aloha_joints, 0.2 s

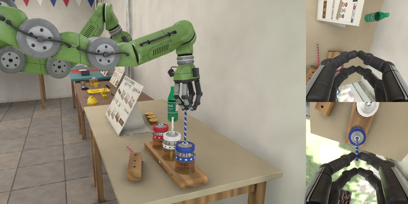R joints -11 58 5 44 122 133 119, 693 -111 288, 4 -14 -99, 93 36 -2, 3, tips 19 -9 147, 18 10 147, -18 7 146, -18 -5 146. L joints 11 3 63 75 124 140 -52, 602 309 416, 51 13 -85, 83 21 52, 0, tips 18 7 146, 18 -6 146, -18 -9 146, -18 4 146. Torso joints 837. Base. Camera 280 -934 543, 31 92 -25, 95 -32 -1
[0.196, 0.051, 1.094, 1.312, 2.167, 2.446, -0.913, 0.00, 0.018, 0.007, 0.146, 0.018, -0.006, 0.146, -0.018, -0.009, 0.146, -0.018, 0.004, 0.146, -0.199, 1.011, 0.082, 0.760, 2.130, 2.327, 2.071, 0.02, 0.019, -0.009, 0.147, 0.018, 0.010, 0.147, -0.018, 0.007, 0.146, -0.018, -0.005, 0.146, 0.837, 0.000, 0.000, 0.000]

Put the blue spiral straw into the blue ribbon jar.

[0.196, 0.051, 1.094, 1.312, 2.168, 2.446, -0.913, 0.00, 0.018, 0.005, 0.145, 0.018, -0.003, 0.144, -0.018, -0.005, 0.145, -0.018, 0.002, 0.144, -0.198, 1.011, 0.000, 0.753, 2.234, 2.170, 2.186, 0.00, 0.019, -0.002, 0.145, 0.018, 0.000, 0.143, -0.018, 0.000, 0.143, -0.018, 0.003, 0.143, 0.837, 0.000, 0.000, 0.000]
